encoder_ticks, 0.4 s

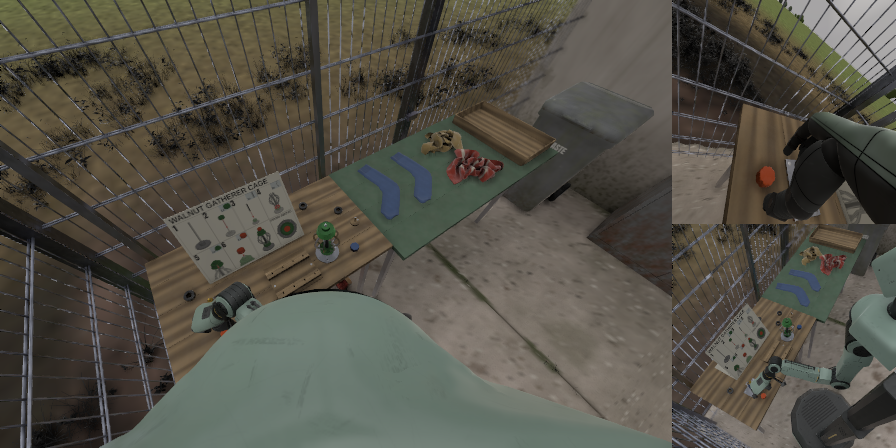R joints -45 -7 109 25 -75 -44, 301 354 69, 0 -1 -100, 4 100 -1, 45, tips 20 12 149, 20 100 150, 8 52 89, -14 48 79. Torso joints 781. Base. Camera 101 -7 929, 55 -6 -83, -10 -99 0
1541,1972,3284,2330,1193,1547,45,20,12,149,20,100,150,8,52,89,-14,48,79,781,0,0,2048

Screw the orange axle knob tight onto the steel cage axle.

1542,1971,3270,2342,1208,1536,45,20,12,149,20,100,150,8,52,89,-14,48,80,781,0,0,2048
